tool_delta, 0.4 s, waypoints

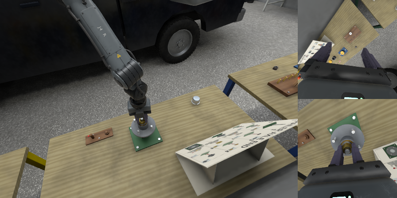R -74 542 362, 0 100 0, 100 0 9, 28. L 849 62 633, 3 98 -20, -79 14 59, 94. Base. Camera 696, -6 74 67, 100 8 0

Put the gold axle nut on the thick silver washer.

R499500501500499555513 L500500500 B500500500
